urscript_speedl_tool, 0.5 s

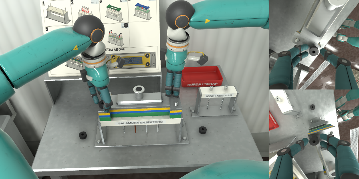R 96 502 565, -1 100 -1, -26 -1 -97, 31, tips 0 -24 145, 12 23 146, -12 24 147. L -119 502 510, 0 100 0, 49 0 -87, 31, tips 0 25 146, 12 -24 147, -12 -24 147. Base. Camera 692, -3 66 75, 100 5 0

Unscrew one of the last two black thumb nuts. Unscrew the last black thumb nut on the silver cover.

speedl(in_tool([0.000, 0.001, 0.000, 0.00, 0.00, 1.81]), a=5) # right
rq_move(217) # right
set_thumb([0.000, 0.014, 0.000]) # right
set_index([0.000, -0.013, 0.000]) # right
set_middle([0.000, -0.016, 0.000]) # right
speedl(in_tool([-0.002, -0.001, 0.002, 0.00, 0.00, 1.80]), a=5) # left
rq_move(222) # left
set_thumb([0.000, -0.017, 0.000]) # left
set_index([0.000, 0.016, 0.000]) # left
set_middle([0.000, 0.019, 0.000]) # left
set_base([0.000, 0.000, 0.000])
